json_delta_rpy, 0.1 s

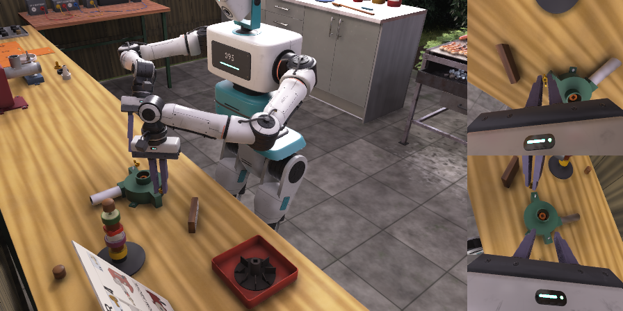R 513 -26 119, 38 37 -85, 85 -51 16, 49. L 551 151 78, 0 0 -100, 70 -72 0, 13. Base. Camera 1023 1011 792, -56 -63 -53, -75 66 0

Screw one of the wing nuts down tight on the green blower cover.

{"right": {"position": {"x": -2.6, "y": -9.9, "z": -3.6}, "rotation": {"roll": -3.9, "pitch": 2.0, "yaw": 4.1}, "grip": 0.25}, "left": {"position": {"x": -2.3, "y": -10.5, "z": 1.7}, "rotation": {"roll": 0.1, "pitch": 0.0, "yaw": 3.1}, "grip": 0.00}}
